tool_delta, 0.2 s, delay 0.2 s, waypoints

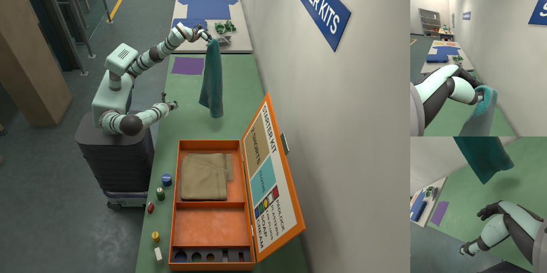R -214 999 1189, -38 23 90, 81 55 20, 70, tips 13 -2 104, 18 80 105, 3 80 105. L 43 660 1257, 82 58 -2, -3 0 -100, 0, tips 11 -30 105, 18 -41 105, 3 -41 106. Base. Camera 1238, 0 74 67, 100 0 0

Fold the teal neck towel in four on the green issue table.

R594492546554598575500i500500500m500500500 L500500499500500500500t508456472i496529482m503517489 B500499500
